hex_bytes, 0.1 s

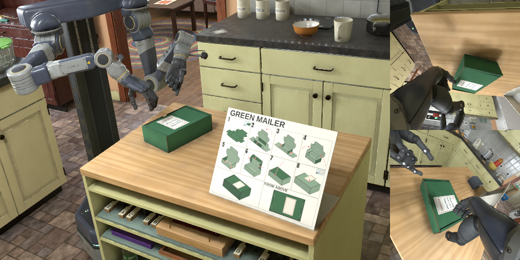R -264 732 1641, 1 100 0, 99 -1 -11, 52, tips 15 13 124, 21 81 125, 4 79 125, -12 78 122, -28 83 110. L -136 731 1800, -2 14 -99, 38 -91 -14, 32, tips 15 -15 125, 15 -80 126, 6 -43 75, -10 -41 66, -21 -39 59. Base. Camera 885, -4 46 89, 100 9 0

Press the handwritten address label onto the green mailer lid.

75671579980080080058B8008008008008008008008008008008008008008008008578347AC7EA83E7F792A800800800800800800800800800800800800800800800800800800
